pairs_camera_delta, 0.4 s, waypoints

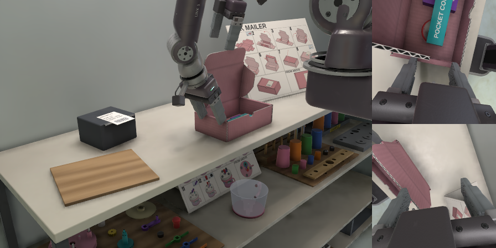R 107 -252 1075, -19 85 50, -37 -53 76, 93. L 70 -23 992, 36 71 61, 70 23 -68, 59. Base. Camera 404, -3 -93 -36

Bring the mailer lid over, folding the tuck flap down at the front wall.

R: position x=+19 y=+40 z=-7 rotation rx=-1.3 ry=+0.6 rz=-1.3 grip=+1 | L: position x=+2 y=+12 z=+5 rotation rx=-0.2 ry=-0.1 rz=+1.3 grip=+1 | base forward=+0 left=+0 turn_left=+0.0
